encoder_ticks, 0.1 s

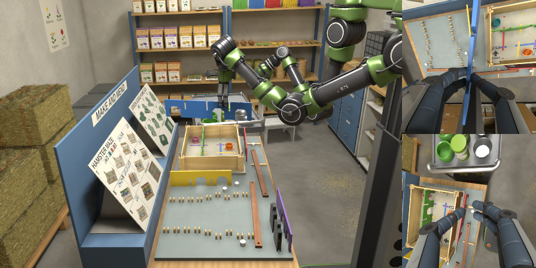R joints 61 8 130 40 -98 122, 369 -576 1188, 22 -29 -93, -97 -20 -16, 13, tips 0 -16 145, 12 15 147, -12 15 147. L joints -31 49 83 35 -114 125, 583 -130 1272, 7 9 -99, -25 -96 -10, 0, tips 0 8 144, 12 -8 146, -12 -8 146. Torso joints 781. Base. Camera 667 1172 1710, 1 -91 -40, -100 0 -4
2740,2141,3521,2508,934,3442,13,0,-16,145,12,15,147,-12,15,147,1694,2601,2991,2449,752,3471,0,0,8,144,12,-8,146,-12,-8,146,781,0,0,2048

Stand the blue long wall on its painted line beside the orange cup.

2741,2143,3517,2509,935,3441,13,0,-15,145,12,14,147,-12,14,147,1692,2602,2988,2446,755,3470,0,0,-21,126,12,21,128,-12,20,129,781,-4,24,2048
